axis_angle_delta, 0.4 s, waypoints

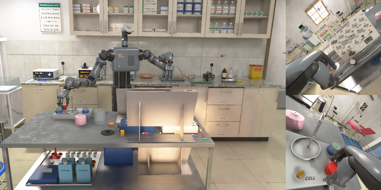R 431 -622 75, -1 0 -100, 71 -71 -1, 45, tips 16 16 123, 26 78 125, 6 78 124, -13 41 66. L 520 287 291, 1 0 -100, -95 30 0, 12, tips 17 -27 123, 25 -66 125, 6 -44 75, -13 -40 67. Base. Camera 2488 -594 656, -92 30 -24, 31 95 2

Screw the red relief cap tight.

right position: 0.0 -0.1 0.0; rotation: 0.00 -0.01 1.00 43.0; gripper: 4.6; thumb: 0.0 0.0 0.0; index: 0.0 0.0 0.0; middle: 0.0 -0.1 0.0; ring: 0.0 0.0 0.0
left position: 0.0 0.0 0.0; gripper: 1.2; thumb: 0.0 0.0 0.0; index: 0.0 0.0 0.0; middle: 0.0 0.0 0.0; ring: 0.0 0.0 -0.1
